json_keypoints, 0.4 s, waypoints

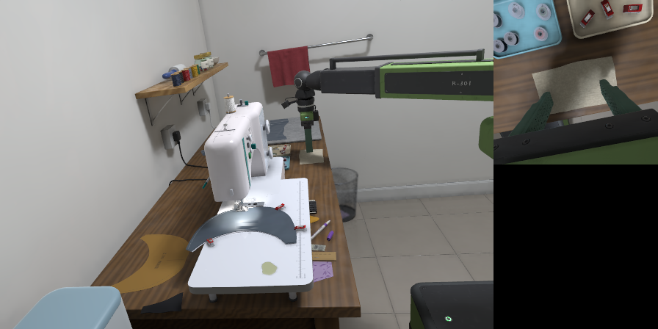R 607 -435 788, 0 0 -100, 0 -100 0, 81. Camera 602 919 1253, 18 -92 -35, -98 -14 -15
{"arm": {"points": [606.5, -434.6, 908.1, 607.0, -384.2, 788.1, 607.1, -485.2, 788.2]}}

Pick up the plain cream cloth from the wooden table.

{"arm": {"points": [606.9, -434.7, 892.1, 607.0, -384.2, 772.1, 607.0, -485.3, 772.2]}}
